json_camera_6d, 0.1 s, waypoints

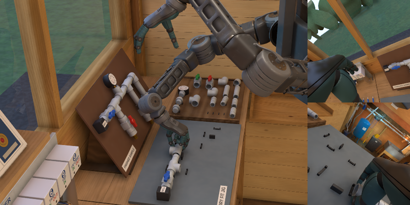R 100 176 1924, 5 88 47, 97 7 -23, 17, tips 15 24 124, 15 68 125, 6 44 63, -10 43 56. L 11 -176 1494, 5 88 47, 99 -9 6, 96, tips 15 12 123, 21 -106 124, 4 -106 125, -13 -107 122. Base. Camera 1107, -5 -88 -47
{"right": {"position": [0.100, 0.176, 1.924], "rotation": [0.238, -0.466, 0.852, 0.970, 0.071, -0.232], "gripper": 0.017, "thumb": [0.015, 0.024, 0.124], "index": [0.015, 0.068, 0.125], "middle": [0.006, 0.044, 0.063], "ring": [-0.010, 0.043, 0.056]}, "left": {"position": [0.011, -0.176, 1.494], "rotation": [-0.098, -0.468, 0.878, 0.994, -0.091, 0.062], "gripper": 0.096, "thumb": [0.015, 0.012, 0.123], "index": [0.021, -0.106, 0.124], "middle": [0.004, -0.106, 0.125], "ring": [-0.013, -0.107, 0.122]}, "base": [0.000, 0.000, 0.000]}

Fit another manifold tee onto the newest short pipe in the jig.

{"right": {"position": [0.100, 0.175, 1.924], "rotation": [0.233, -0.469, 0.852, 0.972, 0.072, -0.226], "gripper": 0.002, "thumb": [0.016, 0.039, 0.120], "index": [0.017, 0.054, 0.121], "middle": [0.006, 0.044, 0.063], "ring": [-0.010, 0.043, 0.056]}, "left": {"position": [0.012, -0.176, 1.494], "rotation": [-0.098, -0.468, 0.878, 0.994, -0.091, 0.062], "gripper": 0.096, "thumb": [0.015, 0.012, 0.123], "index": [0.021, -0.106, 0.124], "middle": [0.004, -0.106, 0.125], "ring": [-0.013, -0.107, 0.122]}, "base": [0.000, 0.000, 0.000]}
